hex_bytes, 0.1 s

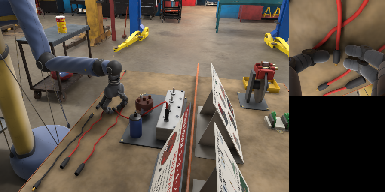R -172 680 1091, -8 99 11, -83 0 -56, 28, tips 0 -26 159, 15 25 160, -15 24 160. Base. Camera 686, 0 48 88, 100 1 0

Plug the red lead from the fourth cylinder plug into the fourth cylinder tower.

80080280D800800800D0D800800800800800800800800800800800800
